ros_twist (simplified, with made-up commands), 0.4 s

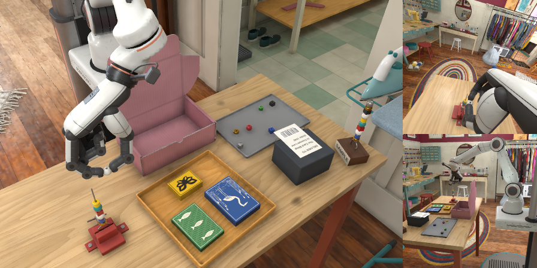R 653 -283 198, 34 -7 -94, -22 -97 -1, 3, tips 24 48 154, 26 80 157, 9 63 93, -14 59 83, -31 58 75. Base. Camera 1176 -416 782, -59 43 -68, 58 81 0

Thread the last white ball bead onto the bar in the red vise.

twist: {linear: {x: 0.013, y: -0.089, z: -0.010}, angular: {x: 0.00, y: 0.00, z: 0.00}}
gripper: {position: 0.000}
thumb: {thumb_x: 0.000, thumb_y: 0.000, thumb_z: 0.000}
index: {index_x: 0.000, index_y: 0.000, index_z: 0.000}
middle: {middle_x: 0.000, middle_y: 0.000, middle_z: 0.000}
ring: {ring_x: 0.000, ring_y: 0.000, ring_z: 0.000}
little: {little_x: 0.000, little_y: 0.000, little_z: 0.000}
cmd_vel: {linear: {x: 0.000, y: 0.000}, angular: {z: 0.000}}
